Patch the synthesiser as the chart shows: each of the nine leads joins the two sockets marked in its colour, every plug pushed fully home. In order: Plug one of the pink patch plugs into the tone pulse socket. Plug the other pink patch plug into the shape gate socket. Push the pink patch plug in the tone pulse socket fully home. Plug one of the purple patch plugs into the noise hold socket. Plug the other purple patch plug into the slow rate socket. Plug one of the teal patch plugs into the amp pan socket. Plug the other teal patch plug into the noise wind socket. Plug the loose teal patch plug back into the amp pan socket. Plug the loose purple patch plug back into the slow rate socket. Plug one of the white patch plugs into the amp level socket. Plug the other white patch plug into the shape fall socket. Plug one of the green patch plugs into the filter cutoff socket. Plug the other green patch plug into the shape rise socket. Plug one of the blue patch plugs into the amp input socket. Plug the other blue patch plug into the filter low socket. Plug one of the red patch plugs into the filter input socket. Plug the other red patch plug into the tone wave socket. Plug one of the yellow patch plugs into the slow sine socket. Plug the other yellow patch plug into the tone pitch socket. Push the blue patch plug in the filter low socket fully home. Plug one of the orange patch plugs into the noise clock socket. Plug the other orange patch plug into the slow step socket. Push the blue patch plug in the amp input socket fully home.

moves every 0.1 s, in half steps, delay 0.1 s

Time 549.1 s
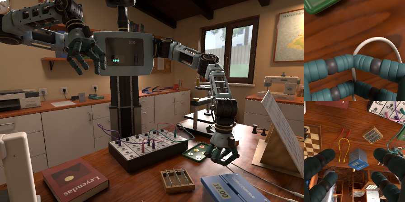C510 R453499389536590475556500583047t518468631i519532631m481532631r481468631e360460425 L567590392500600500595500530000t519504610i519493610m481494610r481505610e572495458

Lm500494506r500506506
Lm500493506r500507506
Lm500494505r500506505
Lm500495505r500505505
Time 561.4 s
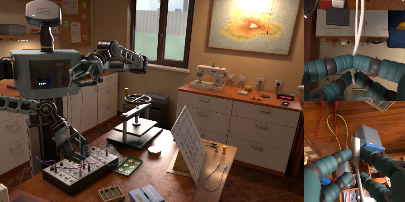C518 R439627458561576481544487589008t518490632i519514631m481509631r481491631e330570464 L435556461462550422590500456000t519504610i519493610m481494629r481507629e485554571

Rt500508497i500488496m500492496r500509496
Rt500514494i500480491m500483490r500517490
Rt500517492i500475487m500478487r500522487
hold
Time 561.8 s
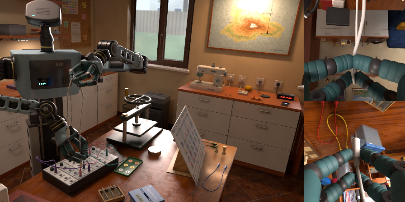C518 R439627458561576481544487589005t518492631i519513631m481506630r481495630e330570464 L435556461462550422590500456000t519504610i519493610m481494629r481507629e485554571

Rr500520488
Rt501515492
hold
hold
hold
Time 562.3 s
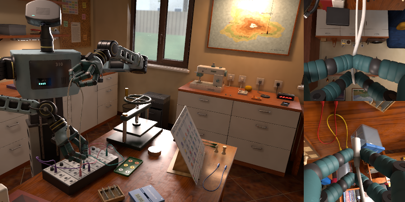C518 R439627458561576481544487589005t519493631i519513631m481505630r481495630e330570464 L435556461462550422590500456000t519504610i519493610m481494629r481507629e485554571

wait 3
R498498501
R486494506e494492498
R466488517e474490497
R444482530e447488495
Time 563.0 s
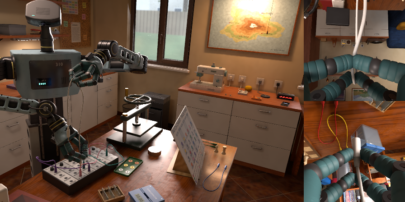C518 R438627459561576481544487589005t519493631i519513631m481505630r481495630e330570463 L435556461462550422590500456000t519504610i519493610m481494629r481507629e485554571

R423474538e432486497
R410470545
R403468547
R410472545
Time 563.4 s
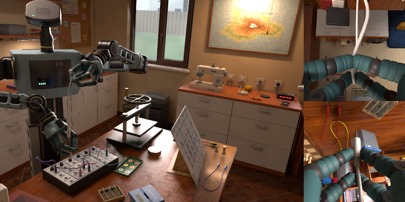C518 R426623465562576480544487589005t519493631i519513631m481505630r481495630e319568463 L435556462462550422590500456000t519504610i519493610m481494629r481507629e485554571

R427476537
R451484527
R472490517t499514493i501475487
hold
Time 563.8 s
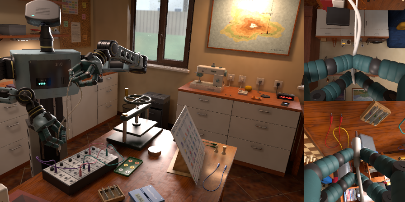C518 R414619470562576480544487589005t519493631i519513631m481505630r481495630e307566465 L435556461462550422590500456000t519504610i519493610m481494629r481507629e485554571

Ri501475487
Ri501475487
Ri501475487
Ri501475487
Ri501475487
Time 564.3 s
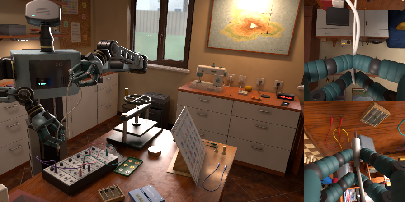C518 R413619471561576481544487589005t518492631i519513631m481505630r481495630e306566465 L435556461462550422590500456000t519504610i519493610m481494629r481507629e485554571

Ri501475487
Ri501475487
Ri501475487
Ri501475487
Ri501475487
Ri501475487
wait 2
B499498506
